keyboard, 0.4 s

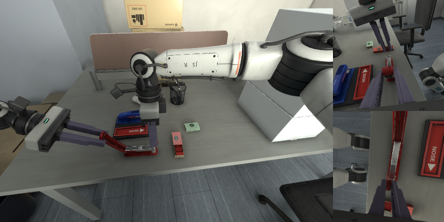R -44 381 276, 2 99 -15, -7 15 99, 12. L -209 353 265, 88 46 7, 7 0 -100, 26. Base. Head -5 41. Camera 450, 0 66 75, 100 0 0

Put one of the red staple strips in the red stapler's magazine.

R> a18 f14 s1 x3 L> x2
